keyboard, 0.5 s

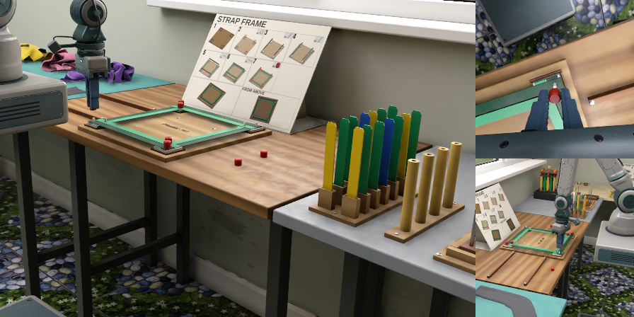R -351 351 1498, 1 100 0, -51 0 86, 15. Base. Camera 422, 1 31 95, 100 -3 0

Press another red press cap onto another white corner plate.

> f25 x15
